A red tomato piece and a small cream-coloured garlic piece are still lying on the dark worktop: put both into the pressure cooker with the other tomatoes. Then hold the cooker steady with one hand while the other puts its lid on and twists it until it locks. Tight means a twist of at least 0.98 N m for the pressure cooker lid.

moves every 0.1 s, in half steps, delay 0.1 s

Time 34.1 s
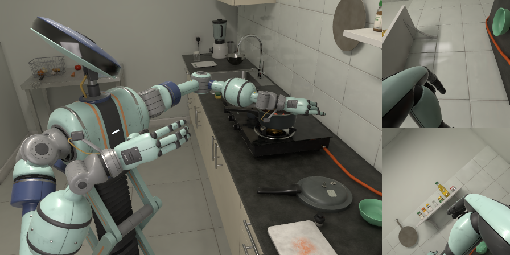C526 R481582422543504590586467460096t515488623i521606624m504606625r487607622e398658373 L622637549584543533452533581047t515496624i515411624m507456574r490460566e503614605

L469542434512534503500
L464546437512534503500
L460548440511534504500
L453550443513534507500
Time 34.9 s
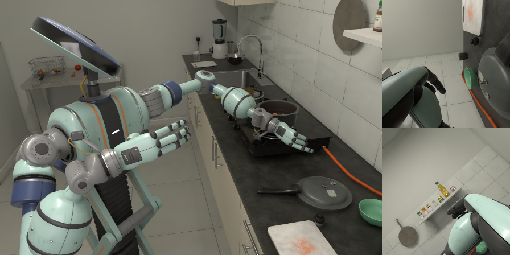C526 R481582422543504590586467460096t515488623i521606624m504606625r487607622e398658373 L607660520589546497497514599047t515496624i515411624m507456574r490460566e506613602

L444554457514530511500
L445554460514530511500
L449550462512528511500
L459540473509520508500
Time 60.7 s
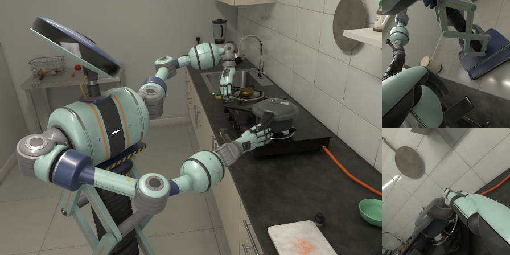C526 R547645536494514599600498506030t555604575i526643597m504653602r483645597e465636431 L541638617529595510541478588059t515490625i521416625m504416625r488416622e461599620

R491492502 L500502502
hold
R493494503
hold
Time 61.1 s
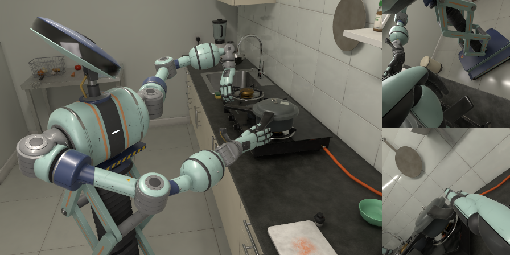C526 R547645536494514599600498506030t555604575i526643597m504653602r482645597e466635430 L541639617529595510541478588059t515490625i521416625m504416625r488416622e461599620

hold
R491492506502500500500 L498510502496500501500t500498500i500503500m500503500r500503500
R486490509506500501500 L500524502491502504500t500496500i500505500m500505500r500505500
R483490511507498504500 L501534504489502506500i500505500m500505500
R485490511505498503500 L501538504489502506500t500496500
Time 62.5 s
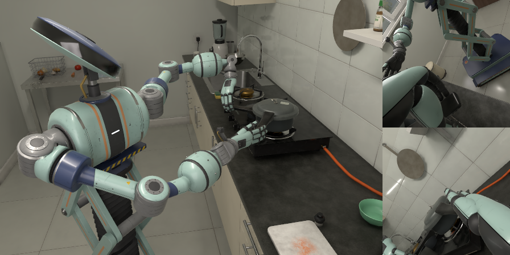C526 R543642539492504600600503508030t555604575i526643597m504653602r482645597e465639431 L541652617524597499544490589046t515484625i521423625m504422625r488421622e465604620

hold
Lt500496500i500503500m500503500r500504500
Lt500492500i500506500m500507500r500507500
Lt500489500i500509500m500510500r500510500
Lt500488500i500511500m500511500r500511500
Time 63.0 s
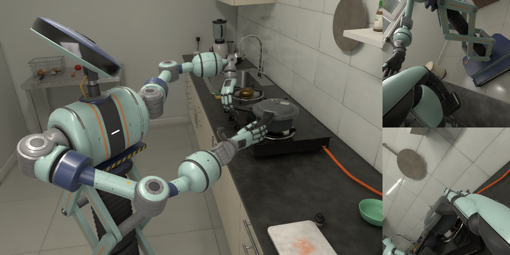C526 R543642539492504600600503508030t555604575i526643597m504653602r483645597e465639431 L541652617524597500544490589037t515479625i521427625m504427625r488426622e465604620

Lt500496499i500502500m500501500r500506500
Lt501482494i500508498m500504498r500504499
Lt504466485i499516494m500509496r500507498
Lt505458479i499522492m500513495r500508497
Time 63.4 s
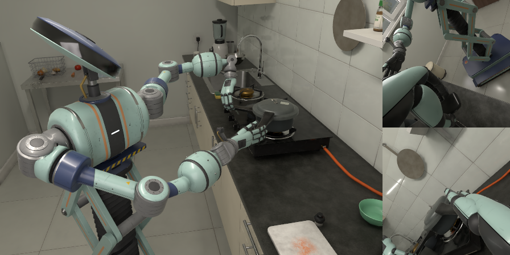C526 R543642539492504600600503508030t555604575i526643597m504653602r483645597e465639431 L541652617524597499544490589024t515472624i521434625m504432625r488431622e465604620

hold
Lt505460480i500523492m501514496
Lm501514495
Li499523491
Lt504461481i498521492m500513495r501508498
R489496504 Lt504464484i499519493m500511496r501507498
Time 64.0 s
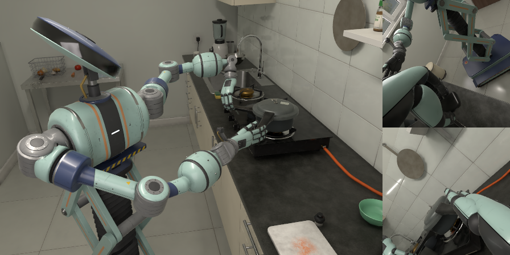C526 R543642539492504600600503508030t555604575i526643597m504653602r482645597e465639431 L541652617524597499544490589021t515470624i521435625m504433625r487431622e465604620

R482496506502498500500 Lt504466484i500518493
R478496510502496498500 Lt504467485
R475496511502496498500 Lt503468486i499517494r500506498
R473496511
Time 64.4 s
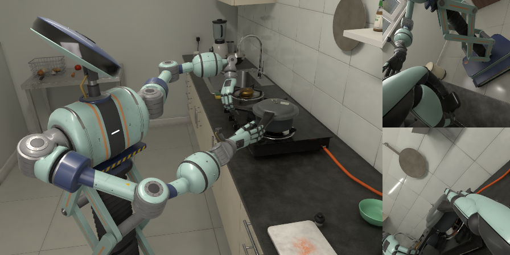C526 R540642540490503599599502510030t555604575i526643597m504654601r482645597e464640431 L541652617524597499544490589021t515471624i521435625m504433625r488431622e465604620

R474496509500496500500 Lt504466485
R480494506
R489494504
Rm501499502
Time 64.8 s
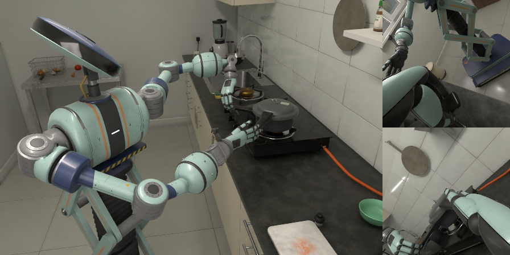C526 R536642541488503599599502512030t555604575i526643597m504654601r483645597e464640430 L541652617524597499544490589021t515470624i521435625m504433625r487431621e465604620

hold
R493496503
R486496507500498498500m500498502 Lt503467486r501506499
R475496513502494498500m500497503
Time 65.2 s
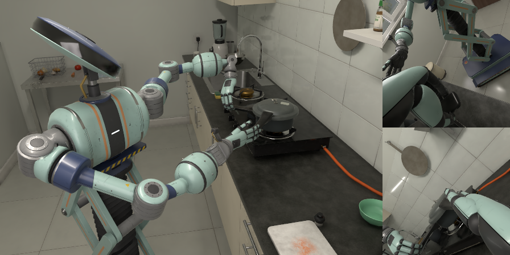C526 R536642541488502599599502512030t555604575i526643597m505655601r482645597e464640430 L541652617524597499544490589021t515470624i521435625m504433625r487431621e465604620

R466496517502492498500m500498502
R461496518502492498500
R459496520502492498500m501497503
R460496522500492498500
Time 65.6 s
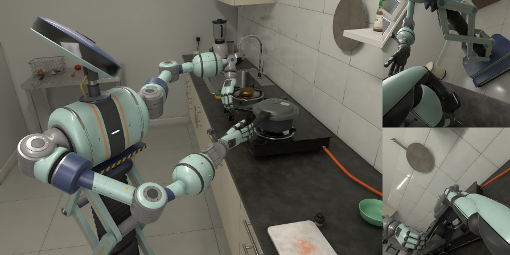C526 R530642544483501599599501517030t555604575i526643597m504655600r483645597e462643430 L541652617524597499544490589021t515471624i521435625m504433625r488431622e465604620

R462498525500492500500
R462496527502492500500m500496505
R464496527502492498500m500495505
R466498527503492497500
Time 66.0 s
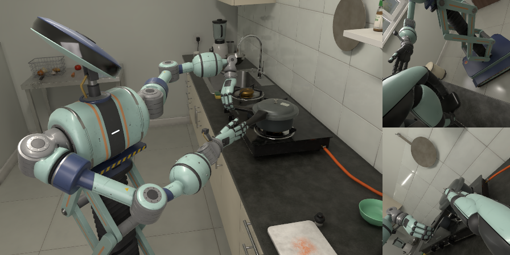C526 R523642548479499598598500521031t555604575i526643597m505656599r483645597e462645430 L541652617524597499544490589021t515471624i521435625m504433625r488431622e465604620

R473498521m500494507
R483496513m500495506
Rm499493508
hold
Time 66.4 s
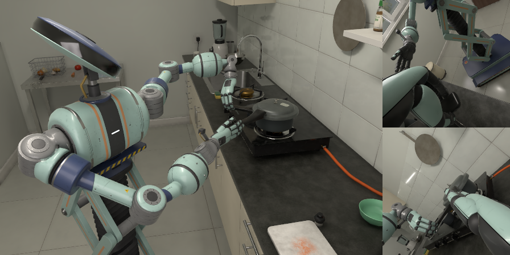C526 R520643551477499597597499523031t555604575i526643597m505656599r482645597e461648432 L541652617524597499544490589022t515471624i521435625m504433625r488431622e465604620

hold
R488494510500496500500m500493508
R483496515
R480496516500496500500m500493508
R480496516500496500500m500493508
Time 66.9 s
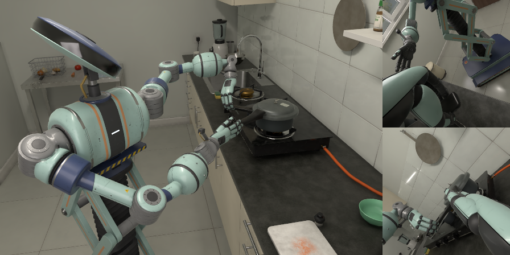C526 R519643552476498597597499524030t555604575i526643597m504654601r483645597e461648433 L541652617524597499544490589022t515471624i521435625m504433625r488431622e465604620

R479496514500494500500
R479498510500494498500m500492508
R479498510500492498500
R479498512500492498500m500491510
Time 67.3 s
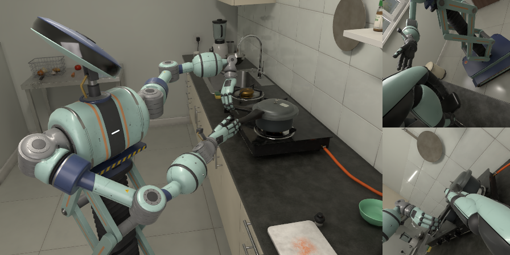C526 R517643554474498597597498526030t555604575i526643597m505655600r483645597e460649434 L541652618524597499544490589022t515471624i521436624m504434625r488431622e465604620

Rm499490511
R486496509500494500500
Rm499488513
Lt503467486i499514495m501509496
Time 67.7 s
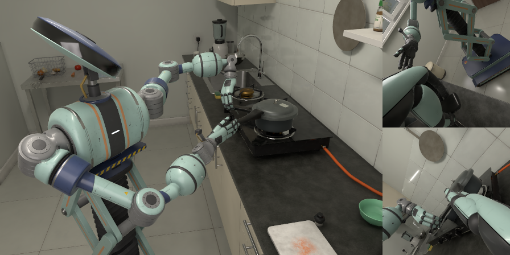C526 R516643554473498596596497527031t555604575i526643597m505656598r482645597e459652435 L541653618524597500544490589022t515472624i521436624m504434625r488431622e465604620

R490494508m499487514
R500492500498498502500
R512492490498500502500m499487513 Lt504465485i500515495
R521490480498504502500m499489511 Lt504464484i500516494m500510496
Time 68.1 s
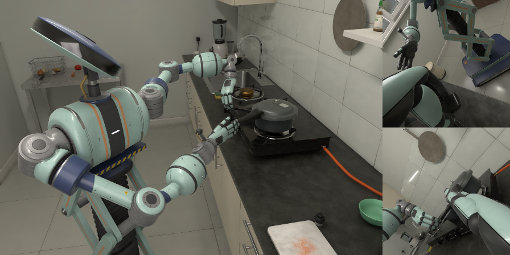C526 R517643553474498597597497526029t555604575i526643597m504652604r483645597e459651434 L541653618524597499544490589022t515472624i520436624m504434624r488431622e465604620

R522490472498506502500m499490509
R515488460498504502500m500496503
R504486454498504502500m500506495 Lt504464483i499518493m500511496
R493486456m501509492
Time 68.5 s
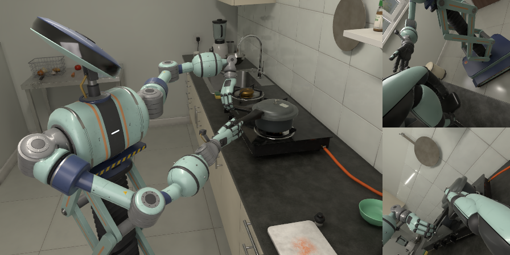C526 R522642546478499597597499522024t555604575i526643597m503642613r482645597e460648430 L541652617524597499544490589021t515471624i521436625m504433625r488431622e465604620

R487486466m501509492
R488490481m501505494 Lt505463483i499519493r500507498
Rm500503496
Rm500502497
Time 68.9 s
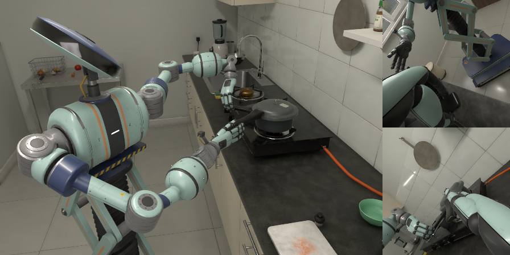C526 R520641539478500598598499522029t555604575i526643597m504652605r482645597e460643421 L541652617524597499544490589021t515471624i520435625m504433625r488431622e465604620

Rm500503496
Rm500503496
Lt505464484
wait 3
Lt502481494i500509497m500506498r500503499
Lt501500500i500501500m500501500r500501500
Lt500501500i500499500m500499500r500499500
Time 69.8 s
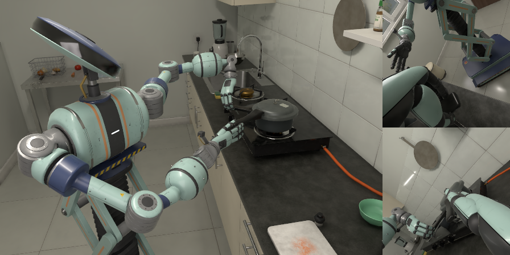C526 R520640540478500598598499522028t555604575i526643597m504650606r482645597e460644421 L541652617524597499544490589022t515471624i520435625m504433625r487431622e465604620

hold
Lt500499500i500499500m500499500r500499500
Lt500500499i500499500m500499500r500499500
Lt500504500i500495500m500495500r500495500
Lt500510500i500490500m500490500r500492500
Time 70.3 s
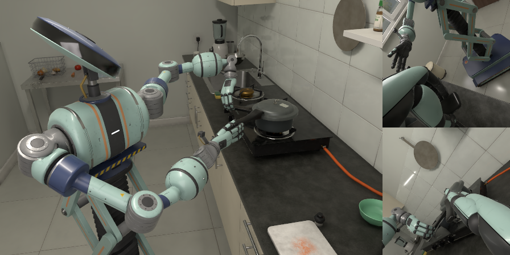C526 R520641539478500598598499522028t555604575i526643597m504650606r482645597e460644421 L541652617524597499544490589027t515474624i520433625m504431625r487428622e465604620

Lt500513500i500488500m500489500r500490500
Lt500510500i501491500m500492500r500492500
Lt500505500m500497500r500496500
Lr500500499
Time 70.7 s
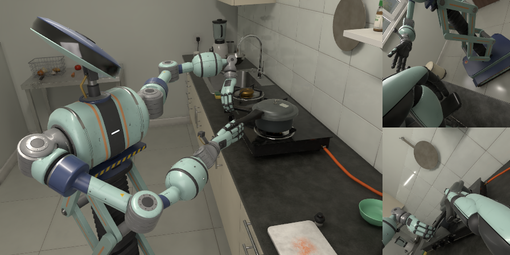C526 R520641539478500598598499522028t555604575i526643597m504650606r482645597e460644421 L541652617524597499544490589051t515486624i521420625m504419625r487418622e465604620

Lr500502500
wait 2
R488492491 L498488502
R482486478 L498476502
R475482462 L496464499
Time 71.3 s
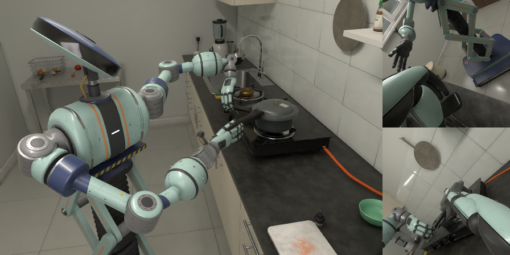C526 R519640538478500598598499522028t555604575i526643597m504650606r482645597e460643420 L541651617524597499544490589053t515487624i521420625m504419625r487419622e465604620

R470476451 L494456499
R465474441 L491452496
R464474441 L487450495
R464474441 L479450491e503470497
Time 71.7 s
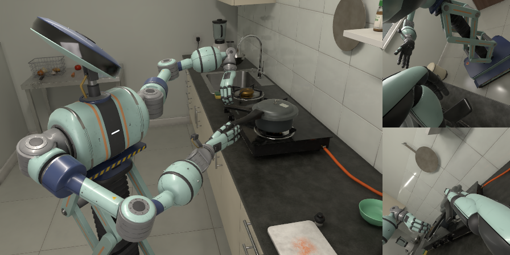C526 R514637526479500598598499521028t555604575i526643597m504650606r482645597e458637407 L540641616524597500543490589053t515487624i521420625m504419625r487419622e464602620

R464474441 L474452488e497456495
R465474443 L473454484
R468478450 L473458484
R475482464 L478468489
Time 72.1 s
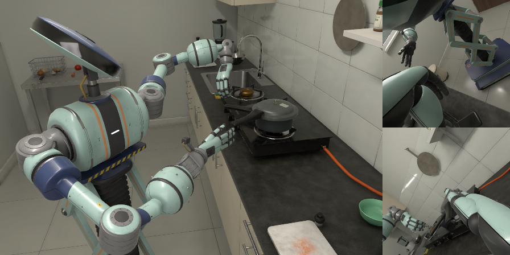C526 R507632512479500598598499521028t555604575i526643597m504650606r483645597e451633394 L535631613524597500543489590053t515487624i521420625m504419625r487419622e460595620

R482488478 L485480495
R488492491 L492490498500502500500
hold
hold
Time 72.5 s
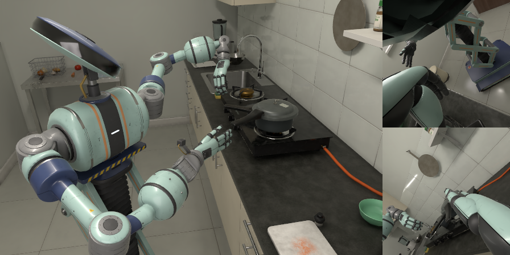C526 R505631507478500598598499522028t555604575i526643597m504650606r482645597e446633388 L533627611524597500544489589053t515487624i521420625m504419625r487419622e457594619

hold
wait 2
R496496507
hold
hold
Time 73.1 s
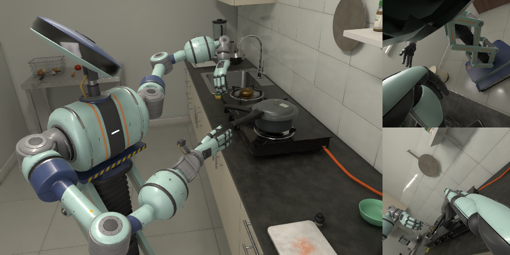C526 R505631507478500598598499522028t555604575i526643597m504650606r482645597e446633388 L533627611524597500544489589053t515487624i521420625m504419625r487419622e457594619

hold
hold
hold
hold
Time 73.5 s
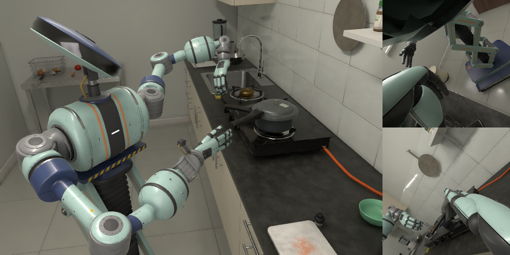C526 R505631507478500598598499522028t555604575i526643597m504650606r482645597e446633388 L533627611524597500544489589053t515487624i521420625m504419625r487419622e457594619

hold
hold
hold
hold
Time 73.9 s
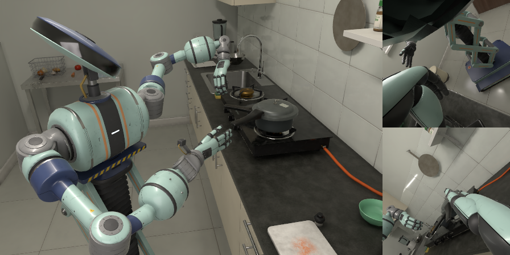C526 R505631507478500598598499522028t555604575i526643597m504650606r482645597e446633388 L533627611524597500544489589053t515487624i521420625m504419625r487419622e457594619

done
